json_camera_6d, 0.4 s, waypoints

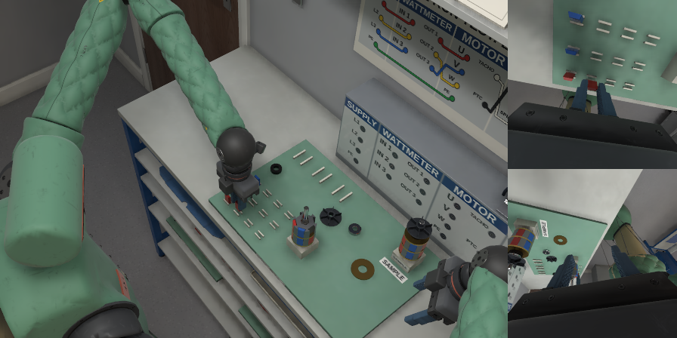R 315 258 1116, -42 42 80, -38 72 -58, 68. L -38 82 1446, 1 62 78, 61 61 -50, 18. Camera 1246, 0 -62 -78
{"right": {"position": [0.315, 0.258, 1.116], "rotation": [0.827, 0.544, 0.144, -0.376, 0.724, -0.578], "gripper": 0.068}, "left": {"position": [-0.038, 0.082, 1.446], "rotation": [0.789, -0.482, 0.380, 0.614, 0.614, -0.496], "gripper": 0.018}}

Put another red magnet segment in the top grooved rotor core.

{"right": {"position": [0.314, 0.259, 1.115], "rotation": [0.827, 0.544, 0.144, -0.376, 0.725, -0.578], "gripper": 0.068}, "left": {"position": [0.001, 0.070, 1.346], "rotation": [0.620, -0.616, 0.486, 0.784, 0.482, -0.390], "gripper": 0.016}}
